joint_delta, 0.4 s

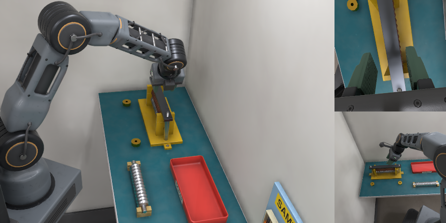R joints 37 23 99 36 53 90, 507 -228 180, 42 26 -87, 54 -84 0, 44. Torso joints 469. Camera -534 -579 898, 76 24 -60, 35 -94 6

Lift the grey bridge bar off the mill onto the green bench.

R491516501508482495500
